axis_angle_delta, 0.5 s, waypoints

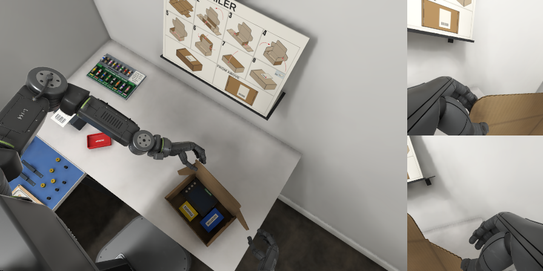R 450 -260 214, 18 80 -58, 97 -22 0, 24, tips 13 21 105, 18 58 105, 3 57 105, -10 58 102, -23 60 92. L 475 23 256, -1 -82 -58, -100 1 -1, 22, tips 12 -22 105, 18 -56 105, 4 -57 105, -10 -57 102, -23 -59 92. Base. Camera 321 -158 1112, 26 27 -93, 72 -70 0

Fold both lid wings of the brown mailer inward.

right position: 0.2 1.5 -0.8; rotation: 0.08 0.07 -0.99 0.3; gripper: 1.6; thumb: 0.0 0.6 -0.1; index: 0.0 -0.4 -0.1; middle: 0.0 -0.3 -0.1; ring: 0.0 -0.4 0.0; little: 0.0 -0.4 0.0
left position: -0.2 0.2 -0.1; rotation: -0.48 -0.47 -0.74 0.3; gripper: 2.1; thumb: 0.0 -0.1 0.0; index: 0.0 0.0 0.0; middle: 0.0 0.2 0.0; ring: 0.0 0.1 0.0; little: 0.0 0.2 0.0
base: 0.0 0.0 0.0
